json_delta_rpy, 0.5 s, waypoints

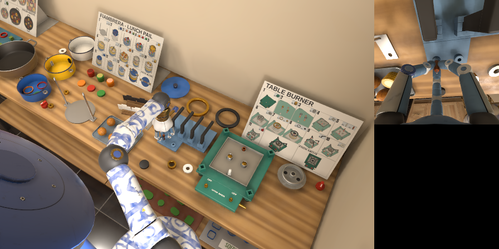R 527 319 911, -1 1 -100, -62 -78 0, 6, tips 0 -11 146, 11 6 146, -8 5 146. Base. Camera -85 -157 2079, 50 29 -81, 50 -86 1

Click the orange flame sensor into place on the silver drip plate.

{"arm": {"position": {"x": 0.1, "y": -0.9, "z": 29.6}, "rotation": {"roll": -0.2, "pitch": 0.1, "yaw": -0.4}, "grip": 0.00, "thumb": {"thumb_x": 0.0, "thumb_y": 11.1, "thumb_z": -6.0}, "index": {"index_x": -11.9, "index_y": -5.9, "index_z": -6.9}, "middle": {"middle_x": 13.9, "middle_y": -8.6, "middle_z": -8.6}}, "base": {"forward": 0.1, "left": -0.2, "turn_left": 0.0}}
